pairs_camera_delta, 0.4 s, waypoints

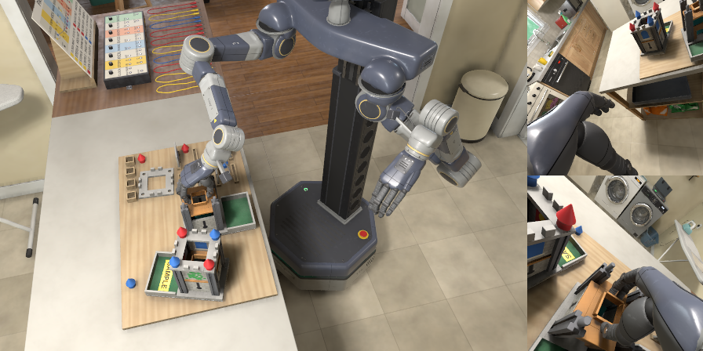R -195 62 1352, 3 63 78, -98 19 -11, 44, tips 15 17 125, 24 75 126, 7 75 125, -10 42 56, -22 42 51. L 320 50 1171, 4 64 77, 74 -53 41, 96, tips 15 12 123, 21 -106 124, 4 -106 125, -13 -107 122, -28 -104 102. Base. Camera 1219, -3 -64 -77

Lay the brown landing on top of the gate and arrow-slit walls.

R: position x=+1 y=+17 z=+20 rotation rx=+0.0 ry=+0.2 rz=+0.3 grip=-15 thumb thumb_x=+1 thumb_y=+12 thumb_z=-1 index index_x=-1 index_y=-6 index_z=-1 middle middle_x=+0 middle_y=-7 middle_z=-2 ring ring_x=+0 ring_y=+0 ring_z=+0 little little_x=+1 little_y=-1 little_z=+1 | L: position x=+0 y=+0 z=+0 | base forward=+0 left=+0 turn_left=+0.0
